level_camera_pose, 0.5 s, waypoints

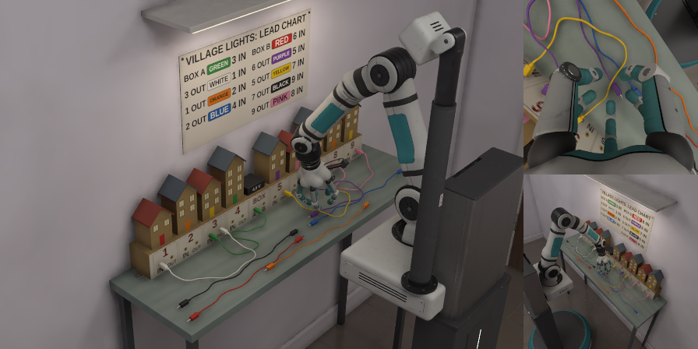R 199 1306 2100, 24 95 21, -71 32 -63, 51, tips 0 -33 147, 32 -10 146, 20 27 147, -20 27 147, -32 -10 146. Base. Camera 2229, 1 50 86, 100 -1 0
R550826775524595521429532437051t500500500i500500500m500500500r500500500l500500500 B500500500

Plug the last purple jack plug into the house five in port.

R550827776510599509426513435051
